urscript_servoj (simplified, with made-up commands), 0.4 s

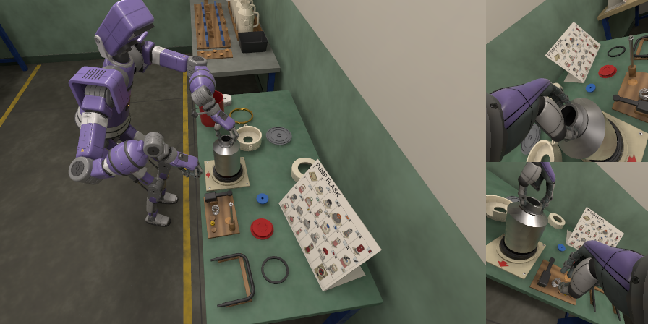R joints 24 61 16 119 63 -77 9, 450 -371 232, 1 0 -100, 98 17 1, 18, tips 15 31 124, 24 63 126, 6 63 125, -10 41 66. L joints 106 -2 -80 77 44 -80 63, 561 -162 250, 1 0 -100, -97 26 -1, 46, tips 15 -17 124, 25 -77 126, 7 -77 125, -10 -42 56. Torso joints 422. Base. Camera 746 -1066 1122, -8 66 -75, 99 12 0
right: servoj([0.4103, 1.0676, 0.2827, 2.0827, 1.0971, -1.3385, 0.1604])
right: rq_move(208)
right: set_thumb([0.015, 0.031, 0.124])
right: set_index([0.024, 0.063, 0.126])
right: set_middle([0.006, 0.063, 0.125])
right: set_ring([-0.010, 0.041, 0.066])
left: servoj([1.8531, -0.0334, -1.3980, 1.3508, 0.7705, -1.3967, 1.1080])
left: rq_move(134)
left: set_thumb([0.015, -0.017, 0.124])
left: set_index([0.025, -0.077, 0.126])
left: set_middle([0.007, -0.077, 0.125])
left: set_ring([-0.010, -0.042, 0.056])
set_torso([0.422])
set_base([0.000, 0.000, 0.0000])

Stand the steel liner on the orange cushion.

right: servoj([0.4077, 1.0662, 0.2827, 2.0832, 1.0955, -1.3379, 0.1600])
left: servoj([1.8621, -0.0281, -1.4405, 1.3522, 0.7844, -1.3673, 1.1349])
left: rq_move(173)
left: set_thumb([0.017, -0.043, 0.118])
left: set_index([0.023, -0.063, 0.123])
left: set_middle([0.006, -0.064, 0.122])
left: set_ring([-0.010, -0.041, 0.056])
